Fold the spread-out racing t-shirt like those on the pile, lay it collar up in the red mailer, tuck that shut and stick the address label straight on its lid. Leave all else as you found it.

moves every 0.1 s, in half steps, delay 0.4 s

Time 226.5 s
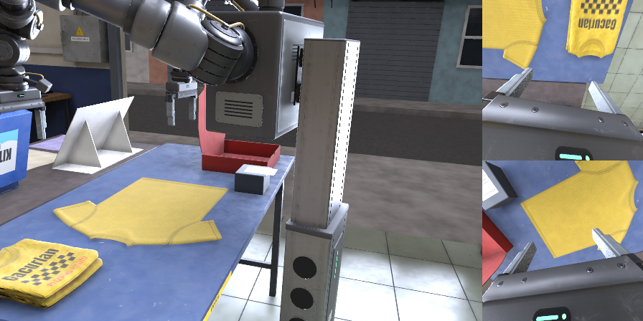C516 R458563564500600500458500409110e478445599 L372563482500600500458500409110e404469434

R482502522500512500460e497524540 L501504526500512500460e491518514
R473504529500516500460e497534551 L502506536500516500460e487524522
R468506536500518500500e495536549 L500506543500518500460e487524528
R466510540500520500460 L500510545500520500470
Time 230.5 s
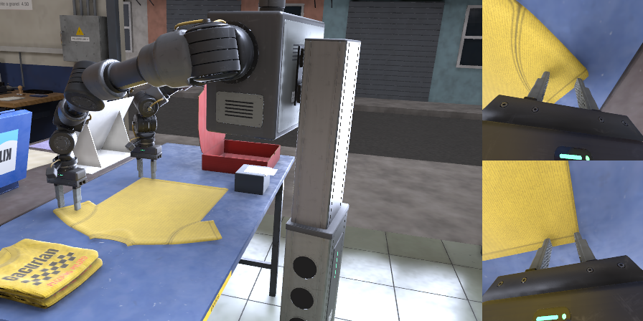C516 R415630614500600500404500527044e465523618 L373630536500600500404500527050e411529497

R502506499 L502506499
R500506500 L500506500
R500506500 L500506500
R500506500 L500506500
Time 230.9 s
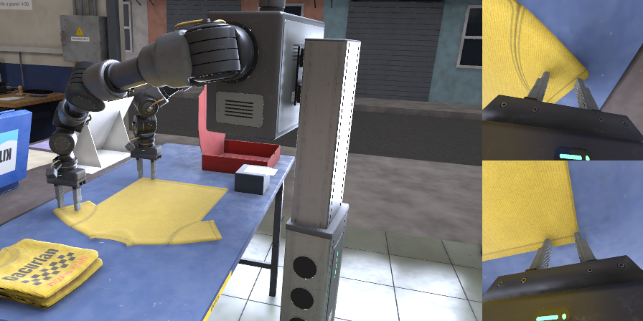C516 R415631614500600500404500527044e465524618 L372630536500600500404500527050e411530498

R500506500 L500506500
R500506500 L500506500
R500506500 L500506500
hold
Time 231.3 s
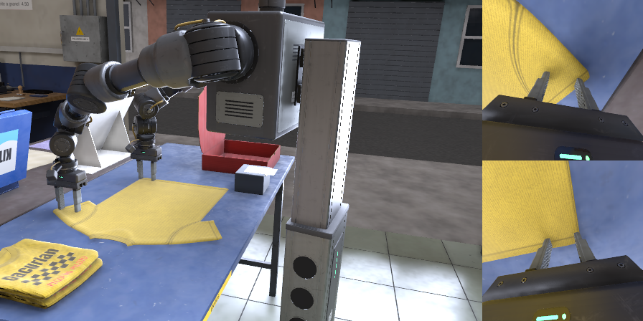C516 R415632615500600500404500527044e465525617 L373632536500600500404500527050e411531498

L500506500
hold
hold
R502506499500500500495 L503506500500500500494
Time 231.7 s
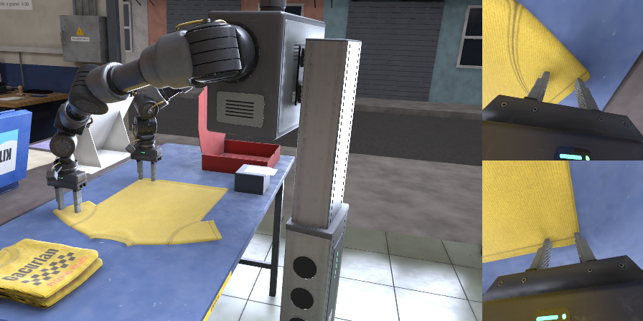C516 R415632615500600500404500527044e465526617 L373632536499600500404500527050e412532499

R504506499
R504506499500500500490 L506506498502500499490
R504506499 L506506498
R504506499500500500496 L506506498499500498494
R507506499 L507506499
R507506499500500500496 L507506499500500500495
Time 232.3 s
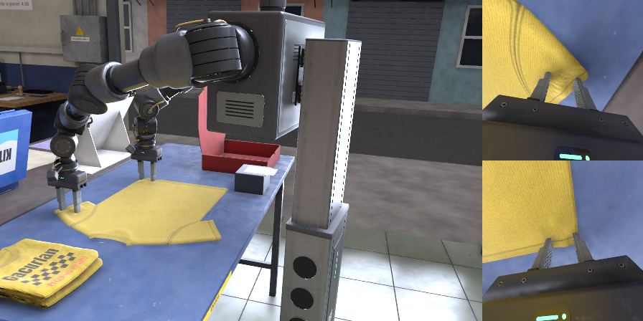C516 R416632614500600500404500527034e465525617 L373632536499600500404499527041e412531498

R507506499 L509506498
R507508499500500500495 L507506496499500498495
R507506499 L507506496499500498500
R507506499499500498496 L506508498499500498495
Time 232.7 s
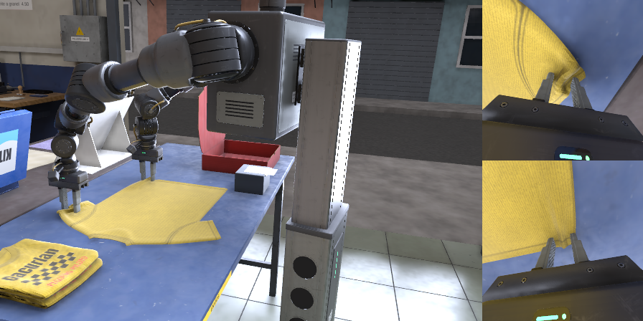C516 R417632614500600500404500527026e466525618 L374632536500600500404500527030e411531497

R507506499 L509506498
R507508499500500500495 L509506498500500500495
R507508499 L509508498
R507506499500500500497 L507508496499500498495
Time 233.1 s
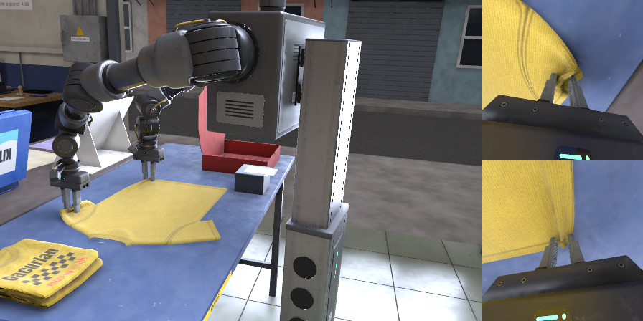C516 R418632614500600500404500527017e466525619 L375632535499600500404499527020e410530495

R507506499 L509506498
R507508499499500498497 L507506496499500498497
R507506499 L507508496
L507508496
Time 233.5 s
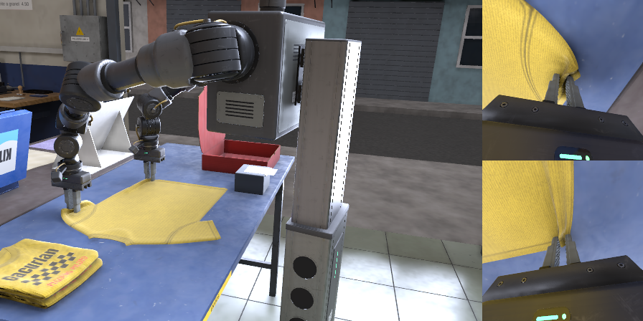C516 R419632613499600501404499527010e467524620 L376632535499600500404499527010e409529494

R504508499 L506506498
hold
R503506500
hold
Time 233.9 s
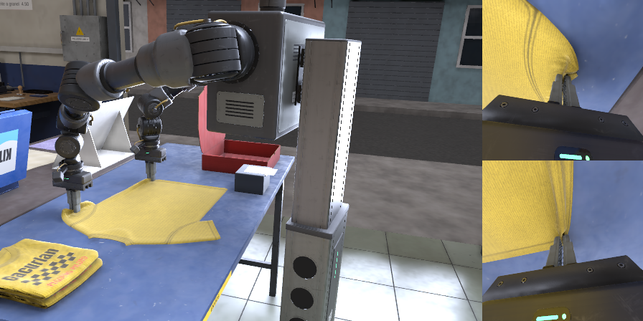C516 R420632613500600500404500527005e467524621 L377632535499600500404499527005e408529493

L503508497
hold
R503508500
L502506499
hold
R503506500
L502508499
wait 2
R501508502 L502506499
hold
L502508499
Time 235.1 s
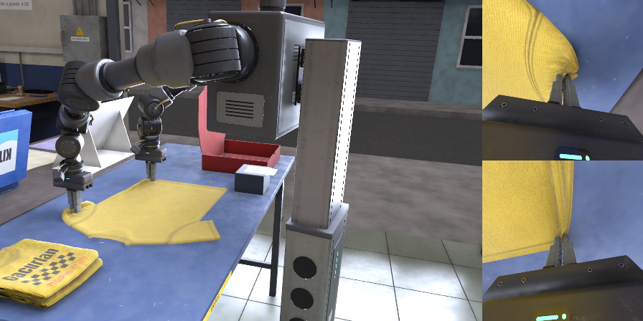C516 R420632613500600500404500527005e468524621 L378632535499600500404499527005e408529492

hold
R503506500
hold
R501508502
L502506499
hold
hold
R500506500 L502508499
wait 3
R501508502 L502506499
hold
L502508499
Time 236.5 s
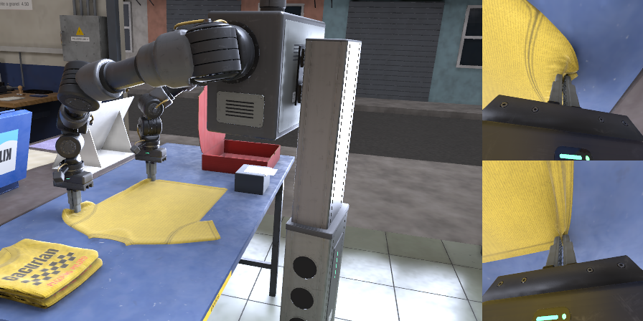C516 R420632613500600500404500527005e468524621 L378632535499600500404499527005e408529492

R501506502
hold
hold
hold
R500508500 L502506499
hold
L502508499
R501506502
hold
hold
hold
R500508500 L502506499
hold
L502508499
R501506502
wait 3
R500508500 L502506499
hold
L502508499
hold
R501506502
hold
hold
R500504500500502500500 L503500497500500500500
R502502499500502503500 L506492498
R503498500501500504500 L506484498501500502500
R504494499501500504500 L509476498503500503500
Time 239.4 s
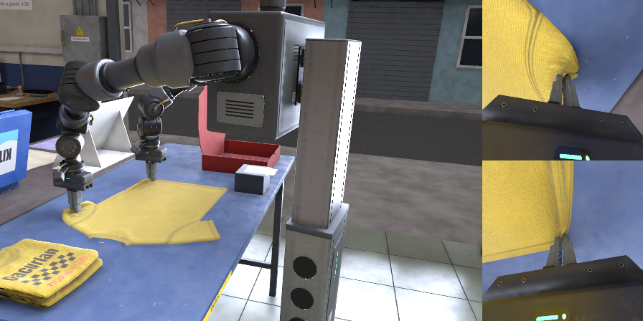C516 R420632613500600500404500527005e468524621 L378632535499600500404499527005e408529492

R504490499502500506500 L510470496501500504500
R504488499501500507500 L513470494501502504500
R504488499501500507500 L516468494501500504500
R506488498501502507500 L519468494501500504500
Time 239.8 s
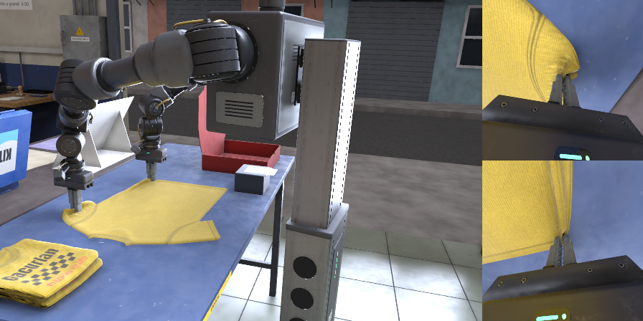C516 R420632613498600500404498527005e468523623 L379631534499600500404499527005e406527490

R506488498502500509500 L522468491502500506500
R509488498504500510500 L525466492504500507500
R510486499503500513500 L529466491502500509500
R510484496505500514500 L532464491504500510500
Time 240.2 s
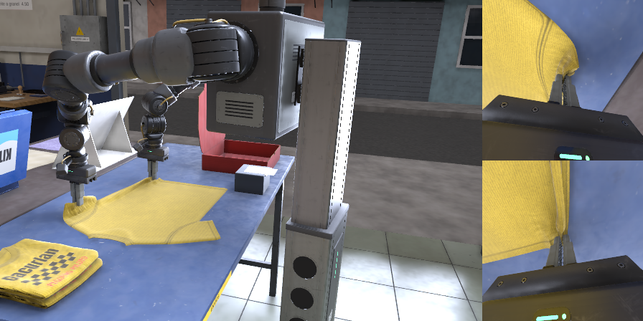C516 R421630613494600501404494527005e471521626 L381625534496600501404495527005e403522484

R511486498505500514500 L537468491504500510500
R513488497503500513500 L538472488504500510500
R512492495503500513500 L538478488502500511500e496480493
R512494495503500516500 L536484490502500511500
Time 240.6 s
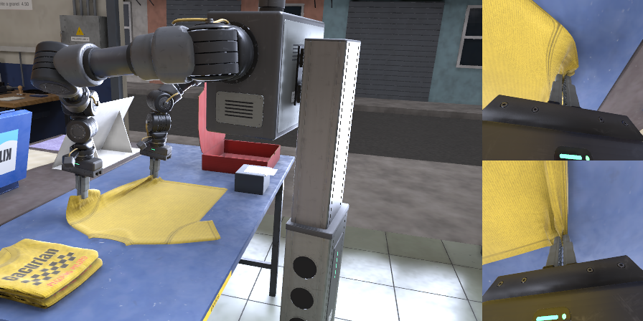C516 R422627612487599503405487527005e474519631 L386618532490599503404490527005e400517478

R513496497505500517500 L536488490504500510500
R516496497503500516500 L535490491504500510500
R514498495505500514500 L532492491502500509500
R513498497503500513500 L532494491502500509500
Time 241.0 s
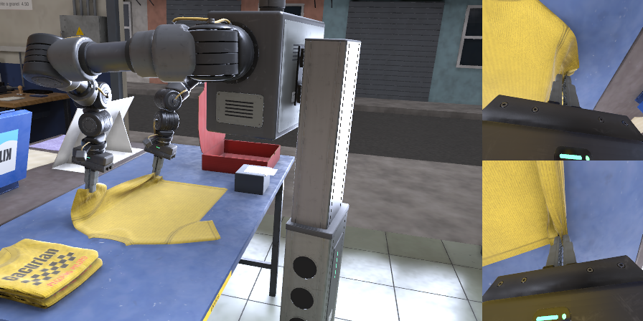C516 R425625612478597506407477527005e478517636 L393612530482598506405482527005e398513474

R510498496504500510500 L526496490501500507500
R509498498502500509500e516514510 L522498494501500507500
R506500498e514512509 L513500497
hold
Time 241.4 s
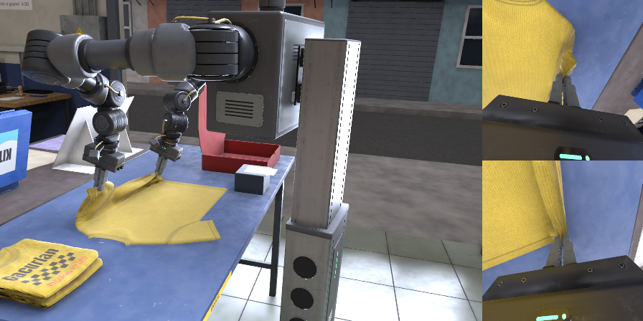C516 R428624611467594509410466526005e483518640 L401610528475597508407474526005e398512474

hold
hold
hold
hold
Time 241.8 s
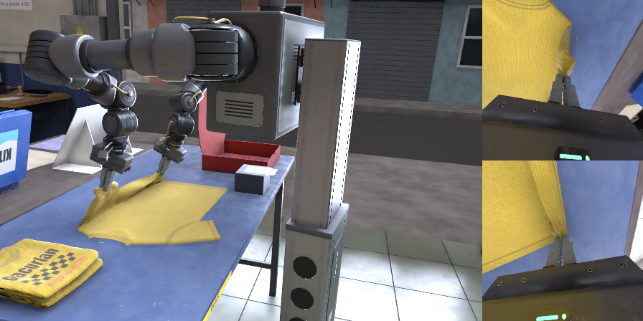C516 R429624610461592511412460525004e486520642 L405609527471595509408469526005e399512476

hold
hold
hold
hold
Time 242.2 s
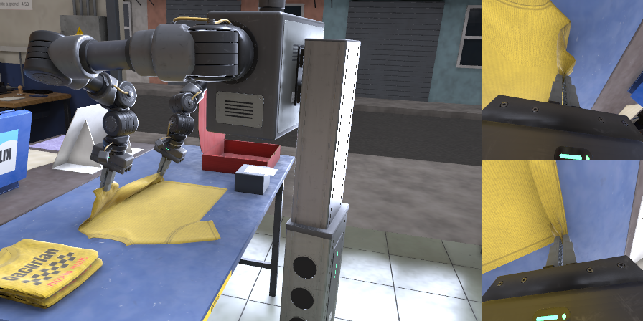C516 R429624610461592510412460525004e486520643 L405609527471595508408470526005e399512476

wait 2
R503498500503500503500 L509500498501500502500
R506498498502500506500 L517502495501500504500
R509500498502500506500 L523504493501500504500
R510500496502500506500 L526504493501500507500
R511500498502500509500 L529506491502500509500
R510500496504500510500 L532510491502500509500e508504530
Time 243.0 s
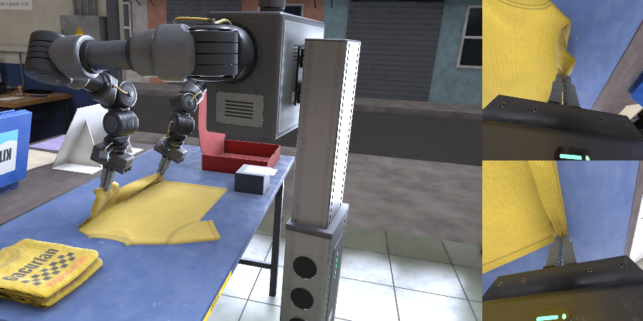C516 R429624610460591511412459525004e486520643 L405609527471595509408469526005e399512476

R510500496504500510500e519516510 L535512491502500509500e513500542
R510500496504500510500e525522513 L536512490502500509500e519494552
R513502497502500511500e529526515 L536516490502500509500e523502554
R513502497502500511500e528524513 L536520490502500509500e527506558
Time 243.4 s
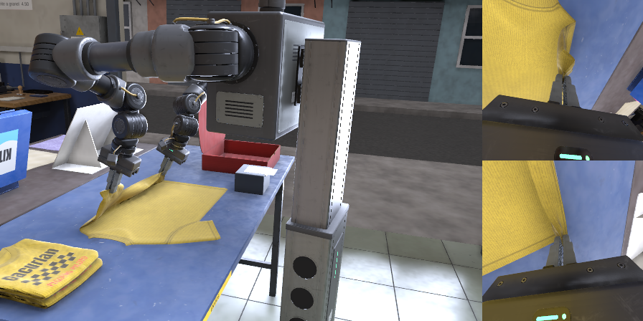C516 R431624610456589512414454524004e488521644 L410610525466594510410465526005e400514479

R514504495502500511500e526524512 L536526490502500509500e536512565
R512506495504500510500e524522509 L535530488501500510500e537526566
R514510495504500510500e521522506 L533532489501500510500e539538559
R513510497504500510500 L532532491502500509500e544534560
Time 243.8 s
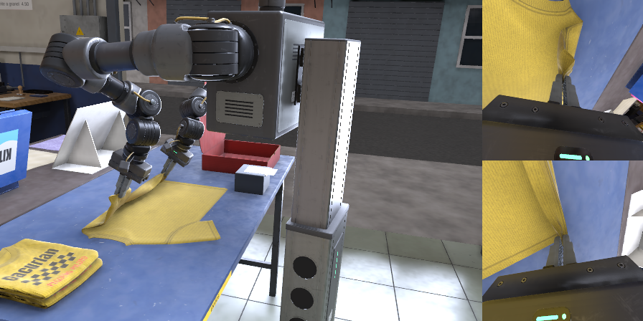C516 R433624609450585514418448523004e492525646 L418613523461591512412459525005e403514489

R513510497504500510500 L527528492502500509500e544522562
R510508496502500509500 L524524494501500507500e545522554
R510508496502500509500 L522522494501500507500
R509508498501500507500 L519522494502500506500
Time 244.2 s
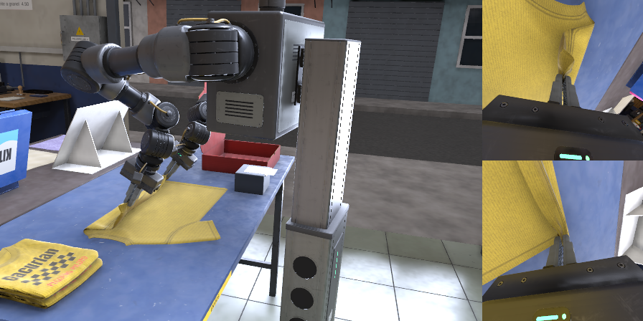C516 R436625608445582516421442522004e497529648 L424618521456589513415454524005e410519501

R506508498502500506500 L513518494502500506500
R506506498501500504500 L512516495501500504500
R506506498501500504500 L510514496501500504500
R506504500501500504500 L509512498501500504500
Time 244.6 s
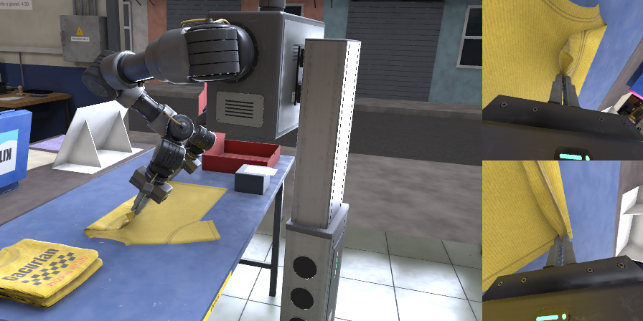C516 R438627608439577518426436521004e500533649 L430624520450586514418448524005e419524512

hold
hold
R499500498
L500500500
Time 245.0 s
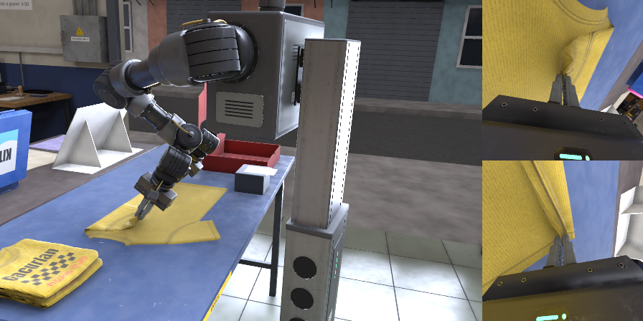C516 R440628607437575518428434521004e501535648 L432627519448584515419446523005e424530515

hold
hold
hold
R497500500 L493502501499500498500e490490495
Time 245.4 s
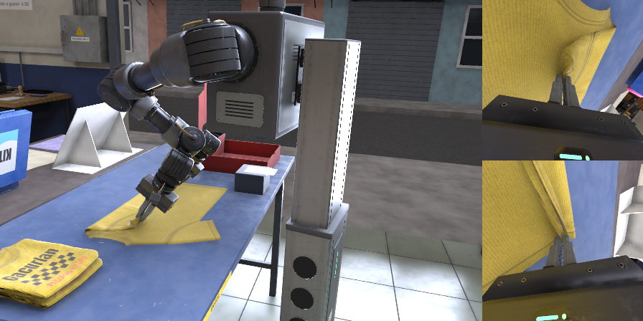C516 R440629607435574519429433520004e501535648 L433628519446583515420444523005e425532516

R493500501 L484502503499500496500
R490502501499500498500 L478502506499498496500
R492502499 L480504504499498496500
R494500500 L487502503
hold
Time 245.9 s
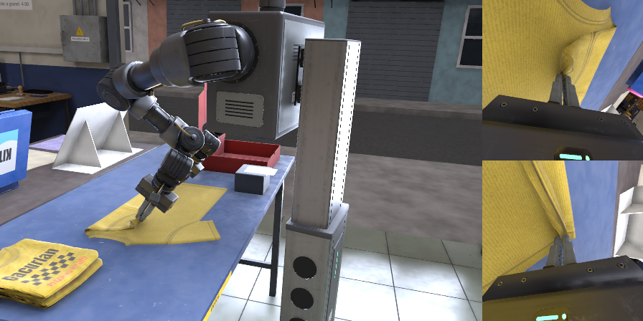C516 R440629607435574519429433520004e501535648 L432629519447583515420445523005e425531516

hold
L500500500
hold
hold
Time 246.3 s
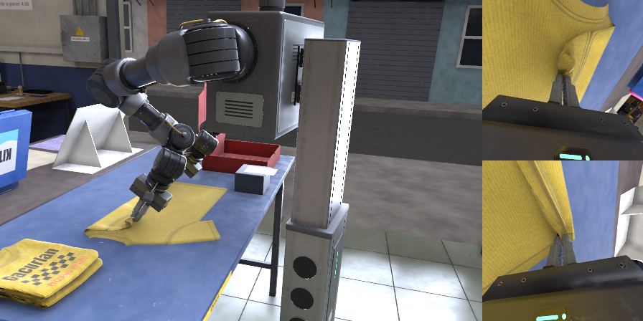C516 R438629607436575518428433521004e500535648 L429629520449585514418447523005e420528511

hold
hold
hold
hold
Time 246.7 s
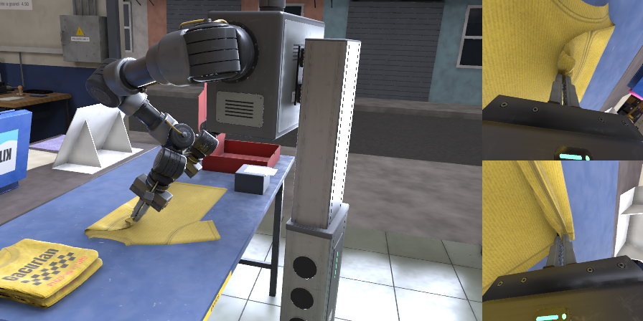C516 R438629608436575518428433521004e500535648 L429629520449585514418447523005e420528511

R500498500500498500510 L499498498500502500509
R500496503501498502520 L499496498502502499520
R501492502 L499492498
R503490500 L500490500500500500500
R502490499 L503492500
R504492499499500498500 L504494499
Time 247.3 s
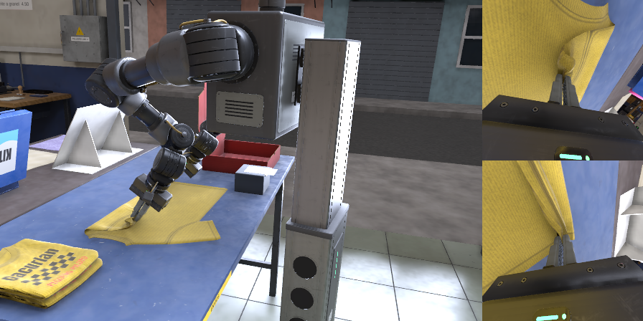C516 R438629608436574518428433520004e500535648 L429629520449585514418447523005e420528511

R510496496499500496500 L513496497499500496500
R519498494499500493500 L523496493498500491500
R527498492496500490500 L532498491497500487500
R532496491495500486500 L538496488495500483500
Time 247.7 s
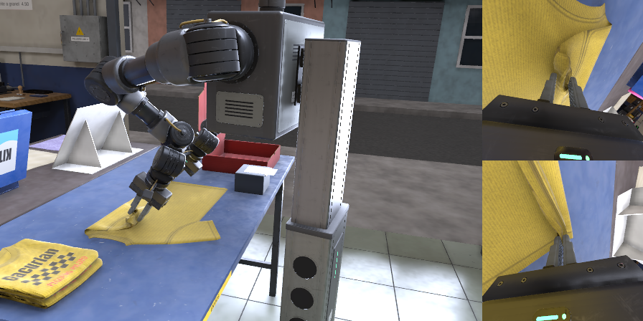C516 R439627608435574518429433520011e500534649 L429627520449585515418447523025e419527511

R535496488495500483500 L542494487494500481500
R535492488494500481506 L542490487494500481506
R536484490493500480500 L542484487494500478500e483478483
R536476490493500477516 L540476488493500477516e477468480
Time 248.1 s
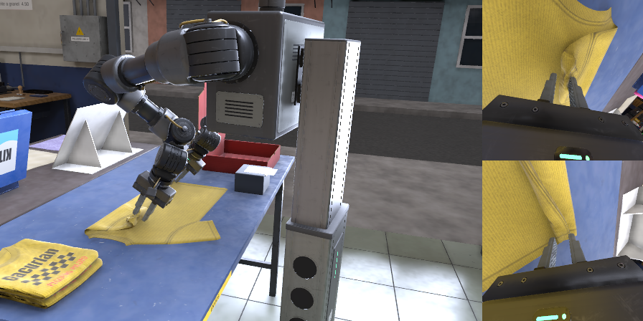C516 R443627607440578517425437521024e502533650 L434627519455588513415453524025e419526511

R538462488493500474500 L538464488493500474500
R540452488493500471504 L536452490492500473503
R540440488493500471500 L529442491492500473500
R539438490493500471500 L526438493493500477500
